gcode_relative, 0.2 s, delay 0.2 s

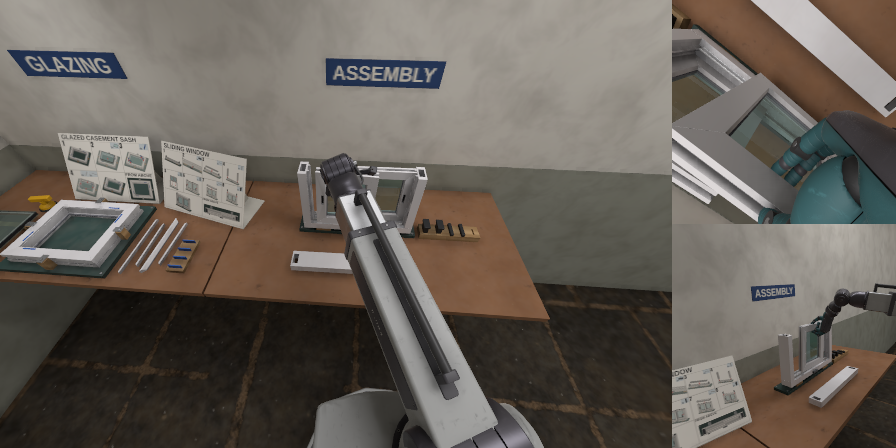R 715 203 332, 97 -1 -24, -24 2 -97, 28, tips 15 25 121, 23 68 123, 6 68 123, -8 29 64, -17 31 56. Base. Head 5 48. Camera 33 178 873, 67 6 -74, 9 -100 0

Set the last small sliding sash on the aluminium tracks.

G91 G1 X3.6 Y0.0 Z-1.6 A0.0 B0.0 C0.0 S13.3
M100 (thumb) 0.0 -0.3 1.1
